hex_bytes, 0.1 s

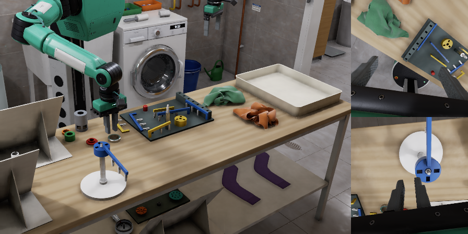R -196 779 1322, 1 100 1, -75 2 -66, 19. L 196 601 1961, 0 100 0, -50 0 -87, 110. Base. Camera 1017, 2 48 88, 100 -4 0

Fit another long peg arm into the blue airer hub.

7A86C37FB8047FB772D43800800800800800800000800800800
